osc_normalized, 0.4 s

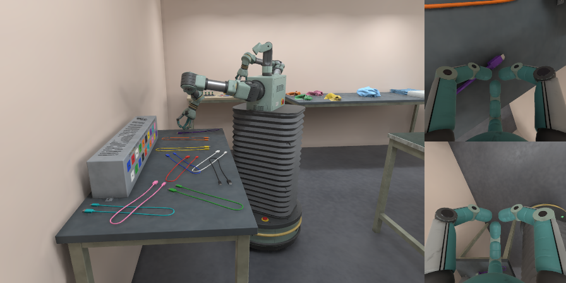R 419 -411 269, 35 -13 -93, -87 32 -37, 13, tips 0 -14 133, 12 7 133, -12 7 133. L 498 306 36, 32 37 -87, 57 66 49, 13, tips 0 15 132, 13 -7 133, -13 -7 133. Base. Camera -593 1687 487, 50 -81 -30, -85 -52 -2

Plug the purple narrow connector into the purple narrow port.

[0.000, 0.002, 0.001, 0.000, 0.000, 0.000, 0.82, 0.000, 0.000, 0.000, 0.000, 0.000, 0.000, 0.000, 0.000, 0.000, 0.005, 0.038, -0.087, 0.001, 0.002, 0.013, 0.81, 0.000, 0.000, 0.000, 0.000, 0.000, 0.000, 0.000, 0.000, 0.000, 0.000, 0.000, 0.000]
